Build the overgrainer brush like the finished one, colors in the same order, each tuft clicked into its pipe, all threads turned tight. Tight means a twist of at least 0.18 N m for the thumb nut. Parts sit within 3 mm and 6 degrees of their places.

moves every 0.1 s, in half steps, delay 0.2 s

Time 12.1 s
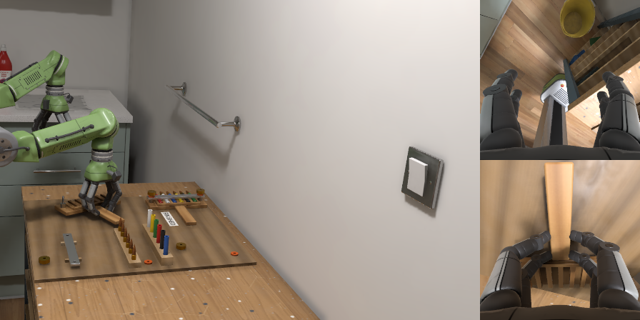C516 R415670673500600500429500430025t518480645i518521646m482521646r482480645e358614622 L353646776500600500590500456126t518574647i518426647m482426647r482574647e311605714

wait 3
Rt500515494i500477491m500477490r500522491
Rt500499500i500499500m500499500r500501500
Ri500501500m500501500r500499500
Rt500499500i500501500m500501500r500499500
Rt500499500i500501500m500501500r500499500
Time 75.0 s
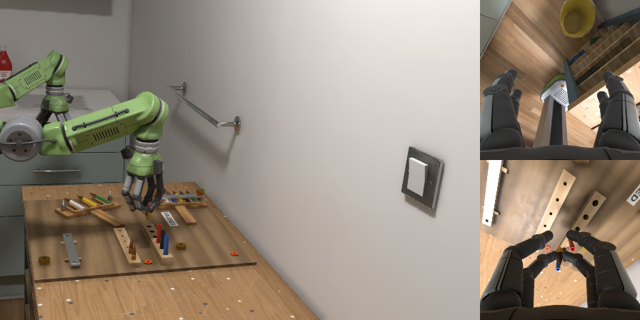C516 R456646626499600500563501578019t518482646i518518647m482509644r482490644e384602609 L353646776500600500590500456126t518574647i518426647m482426647r482574647e311605714

hold
hold
R498500498
R500502498
R500510498
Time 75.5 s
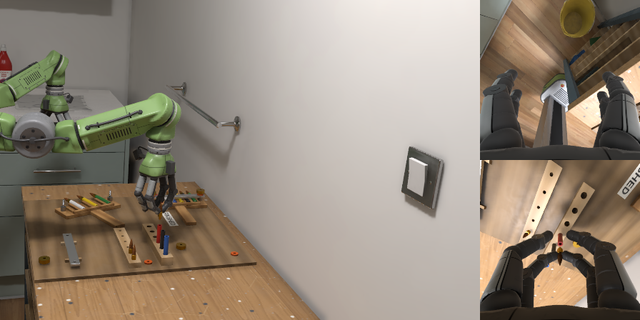C516 R460647628500600500563500578019t518482646i518518647m482509644r482490644e387601610 L353646776500600500590500456126t518574647i518426647m482426647r482574647e311605714

R498518498
R498518498
R498514500
R498514498
R498514498
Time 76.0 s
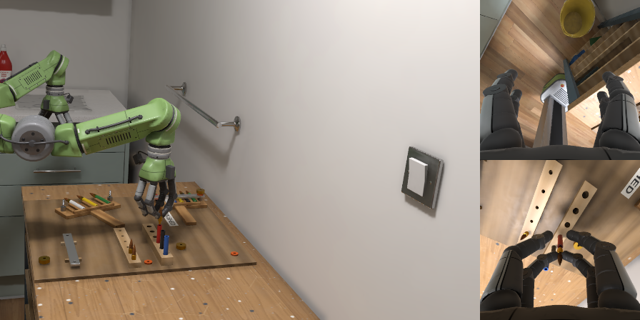C516 R460651628500600500563500578019t518482646i518518647m482509644r482490644e386603610 L353646776500600500590500456126t518574647i518426647m482426647r482574647e311605714

R496514498
R494516499
R494522499
R494528497
R494532497
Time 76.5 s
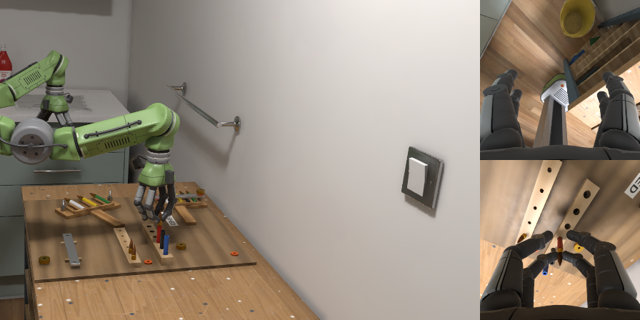C516 R460653628501600500563499578019t518482646i518518647m482509643r482490643e386605610 L353646776500600500590500456126t518574647i518426647m482426647r482574647e311605714

R494536497
hold
hold
R493522495
R496510496
